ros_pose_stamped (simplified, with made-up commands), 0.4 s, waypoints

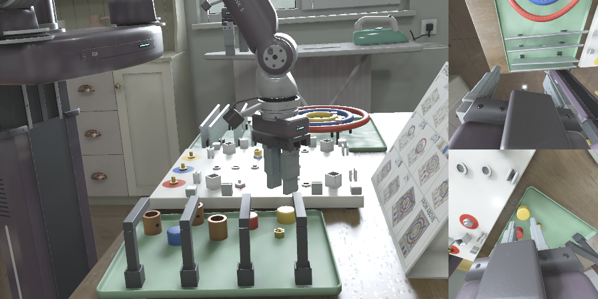R 503 -76 76, 0 1 -100, 87 -49 0, 30. L 174 529 251, 0 0 -100, 0 -100 0, 94. Base. Camera 767 -855 383, -41 87 -28, 91 41 -7
right_pose: {position: {x: 0.5031, y: -0.0760, z: 0.0764}, orientation: {x: -0.862, y: -0.507, z: -0.002, w: 0.003}}
right_gripper: {position: 0.0304}
left_pose: {position: {x: 0.1739, y: 0.5289, z: 0.2514}, orientation: {x: 1.000, y: 0.000, z: -0.001, w: 0.001}}
left_gripper: {position: 0.0940}
base: {forward: 0.0000, left: 0.0000, turn_left: 0.000}

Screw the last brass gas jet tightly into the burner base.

right_pose: {position: {x: 0.5123, y: -0.1255, z: 0.0647}, orientation: {x: -0.658, y: -0.753, z: -0.001, w: 0.000}}
left_pose: {position: {x: 0.1737, y: 0.5289, z: 0.2515}, orientation: {x: 1.000, y: 0.000, z: -0.001, w: 0.000}}
base: {forward: -0.0001, left: -0.0002, turn_left: 0.000}
